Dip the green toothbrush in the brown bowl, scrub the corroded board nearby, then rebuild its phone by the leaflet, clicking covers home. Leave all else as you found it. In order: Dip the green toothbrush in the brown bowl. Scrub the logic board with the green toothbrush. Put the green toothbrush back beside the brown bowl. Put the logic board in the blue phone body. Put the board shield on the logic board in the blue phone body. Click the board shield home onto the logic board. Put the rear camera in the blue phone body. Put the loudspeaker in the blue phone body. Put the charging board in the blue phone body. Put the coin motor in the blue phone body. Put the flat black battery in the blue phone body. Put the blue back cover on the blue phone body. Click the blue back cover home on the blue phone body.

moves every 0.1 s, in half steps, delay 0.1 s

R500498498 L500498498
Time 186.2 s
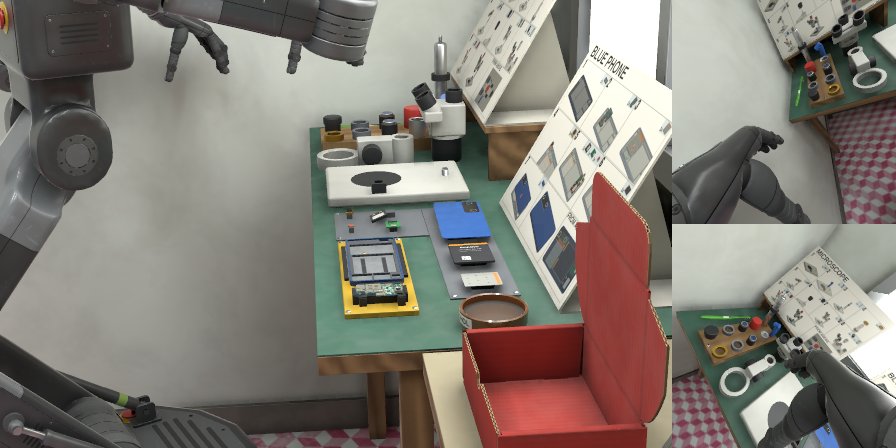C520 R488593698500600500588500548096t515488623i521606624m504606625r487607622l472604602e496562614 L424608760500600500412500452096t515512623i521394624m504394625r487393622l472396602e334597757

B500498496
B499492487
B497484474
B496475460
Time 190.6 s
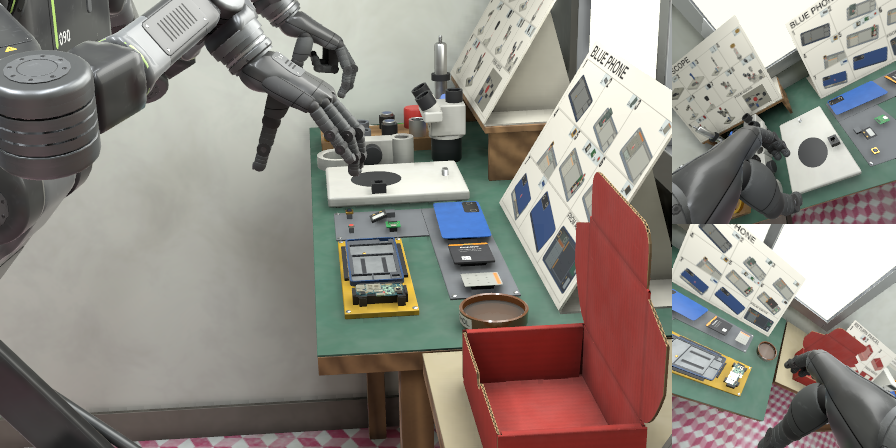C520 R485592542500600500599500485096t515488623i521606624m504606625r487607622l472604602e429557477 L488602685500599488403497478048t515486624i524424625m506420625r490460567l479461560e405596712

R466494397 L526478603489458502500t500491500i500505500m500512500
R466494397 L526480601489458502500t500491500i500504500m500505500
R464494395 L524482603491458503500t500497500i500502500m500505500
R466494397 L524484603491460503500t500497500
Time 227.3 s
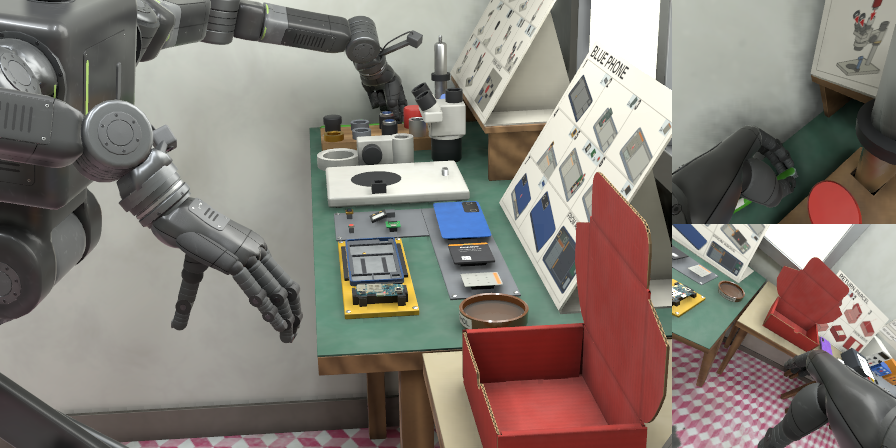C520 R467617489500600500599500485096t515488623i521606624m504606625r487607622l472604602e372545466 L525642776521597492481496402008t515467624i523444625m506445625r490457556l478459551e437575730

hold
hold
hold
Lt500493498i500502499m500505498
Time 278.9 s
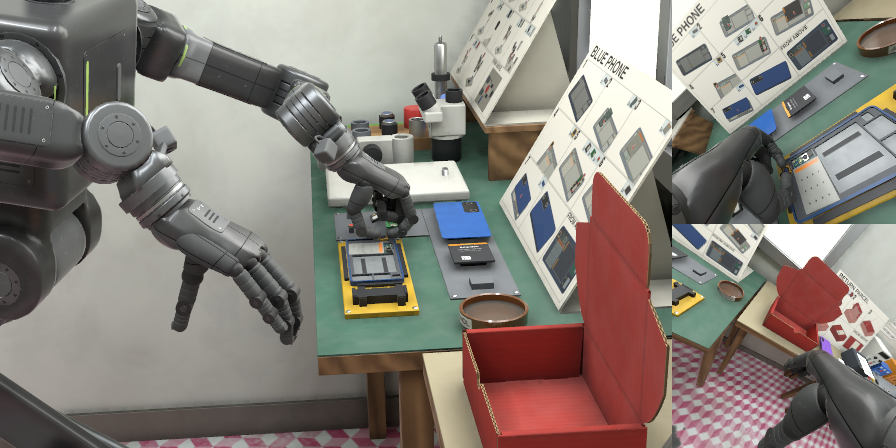C520 R467617488500600500599500485096t515488623i521606624m504606625r487607622l472604602e372545466 L510643609500600500400500493002t518467607i519444608m506456565r490458557l478459552e475605686

hold
L504500503
hold
L504498503
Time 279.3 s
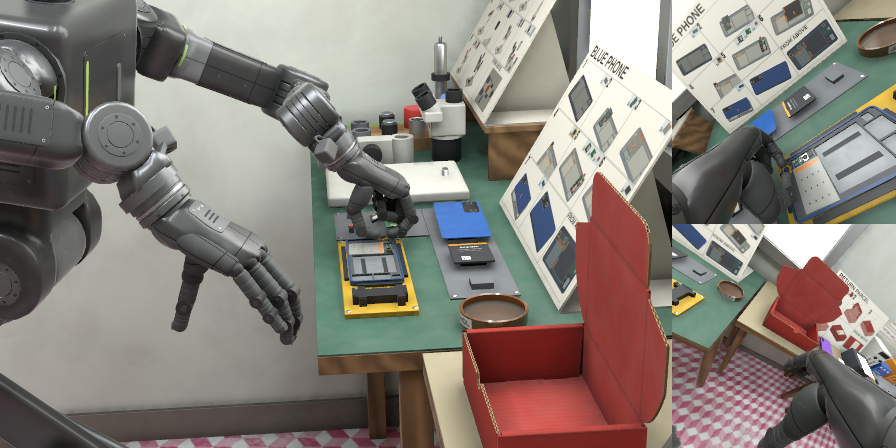C520 R467617488500600500599500485096t515488623i521606624m504606625r487607622l472604602e372545466 L510643609500600500400500493002t519467607i519444607m506456565r490457557l478459552e475605686

hold
hold
hold
L499500504
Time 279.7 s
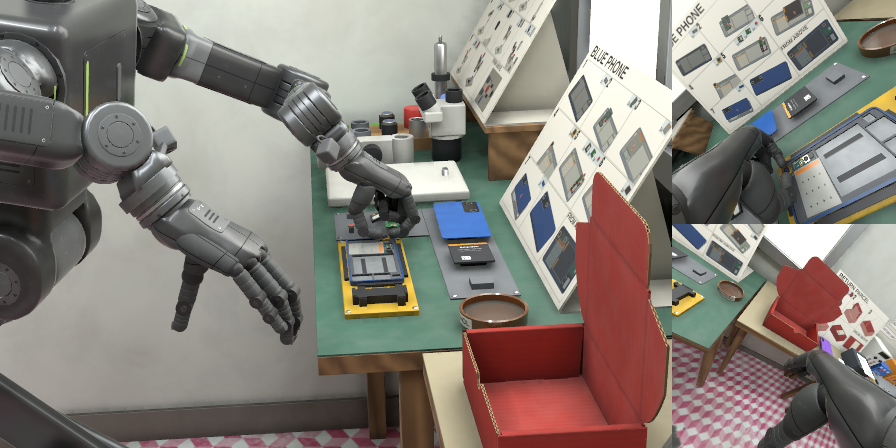C520 R467617488500600500599500485096t515488623i521606624m504606625r487607622l472604602e372545466 L511643609500600500400500493002t519467607i519444607m506456565r490457557l478459552e475605686

hold
hold
Lt500495498i501504499
hold
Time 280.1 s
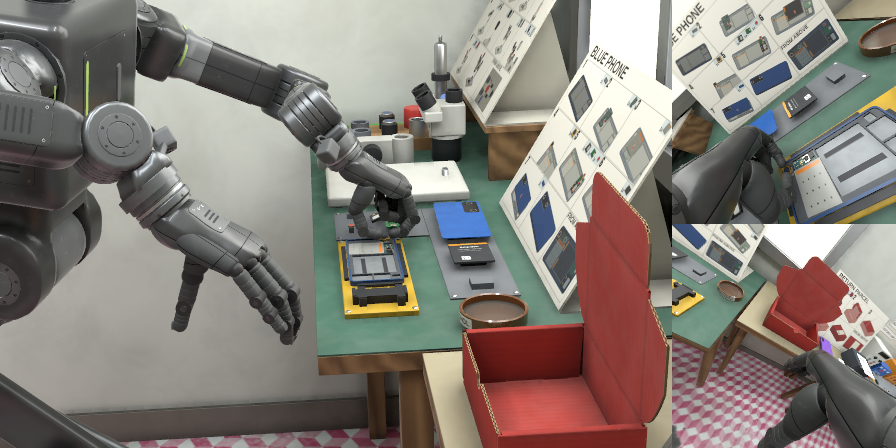C520 R467617488500600500599500485096t515488623i521606624m504606625r487607622l472604602e372545466 L511643610500600500400500493002t519467607i519444607m506456565r490457557l478459552e475605686

hold
hold
hold
hold
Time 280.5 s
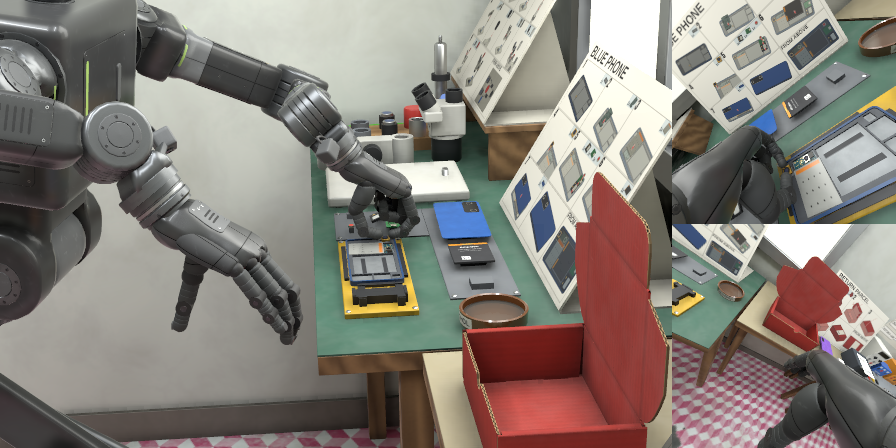C520 R467617488500600500599500485096t515488623i521606624m504606625r487607622l472604602e372545466 L510643610500600500400500493002t518467607i519444608m506456565r490457557l478459552e475605686

hold
hold
hold
hold
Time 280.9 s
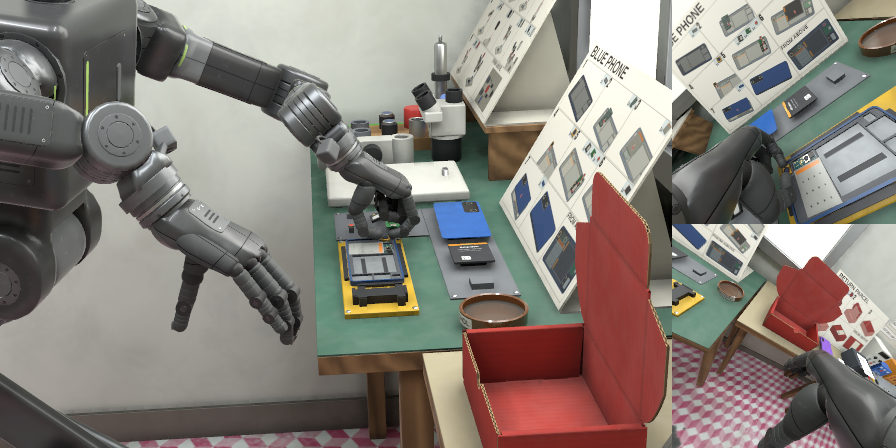C520 R467617488500600500599500485096t515488623i521606624m504606625r487607622l472604602e372545466 L511643610500600500400500493002t518467607i519444608m506456565r490457557l478459552e475605686

L498498502
L496498501
hold
hold
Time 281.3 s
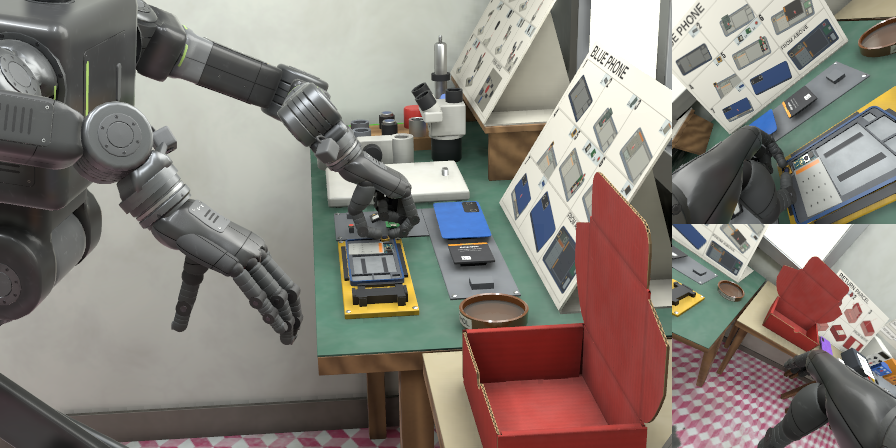C520 R467617488500600500599500485096t515488623i521606624m504606625r487607622l472604602e372545466 L510643610500600500400500493002t518467607i519444608m506456565r490457557l478459552e475605686

hold
hold
hold
hold
